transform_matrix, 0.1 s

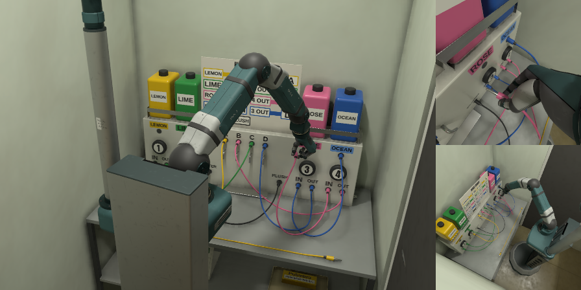R 676 -143 271, 23 51 -83, 26 -85 -46, 4, tips 16 32 125, 16 56 126, 7 45 62. Base. Camera -816 -519 1072, 80 39 -45, 45 -89 1
matrix: 0.937 0.260 0.234 0.676 0.108 -0.851 0.514 -0.143 0.333 -0.456 -0.825 0.271; gripper: 0.004; thumb: 0.016 0.032 0.125; index: 0.016 0.056 0.126; middle: 0.007 0.045 0.062
base: 0.000 0.000 0.000

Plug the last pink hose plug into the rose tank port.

matrix: 0.948 0.199 0.249 0.696 0.044 -0.856 0.515 -0.167 0.316 -0.477 -0.820 0.259; gripper: 0.000; thumb: 0.019 0.058 0.114; index: 0.021 0.029 0.113
